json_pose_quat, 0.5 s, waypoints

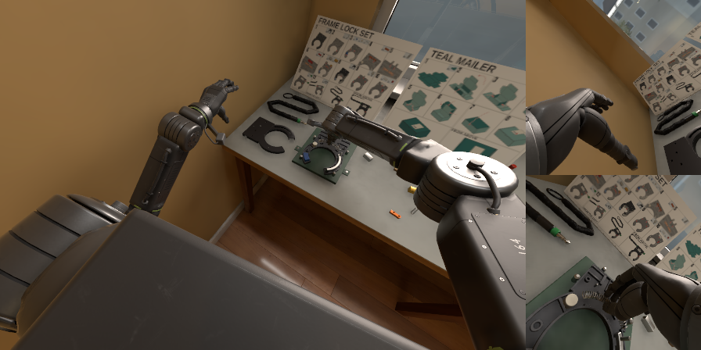R 670 -5 829, 3 -1 -100, 98 -19 3, 5, tips 13 29 104, 20 47 105, 5 47 105, -8 35 47, -18 35 43. L 521 312 997, 70 0 -71, -71 -1 -70, 81, tips 13 10 103, 18 -89 104, 3 -90 105, -11 -90 102, -24 -88 86. Base. Camera 117 30 1364, 49 22 -84, 40 -91 0
{"right": {"position": [0.670, -0.005, 0.829], "rotation": [0.015, 0.771, 0.636, 0.007], "gripper": 0.005, "thumb": [0.013, 0.029, 0.104], "index": [0.020, 0.047, 0.105], "middle": [0.005, 0.047, 0.105], "ring": [-0.008, 0.035, 0.047], "little": [-0.018, 0.035, 0.043]}, "left": {"position": [0.521, 0.312, 0.997], "rotation": [0.268, -0.656, 0.652, -0.270], "gripper": 0.081, "thumb": [0.013, 0.010, 0.103], "index": [0.018, -0.089, 0.104], "middle": [0.003, -0.090, 0.105], "ring": [-0.011, -0.090, 0.102], "little": [-0.024, -0.088, 0.086]}, "base": [0.000, 0.000, 0.000]}

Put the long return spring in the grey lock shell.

{"right": {"position": [0.670, -0.007, 0.818], "rotation": [0.016, 0.771, 0.636, 0.010], "gripper": 0.000, "thumb": [0.014, 0.041, 0.100], "index": [0.019, 0.040, 0.103], "middle": [0.005, 0.041, 0.102]}}
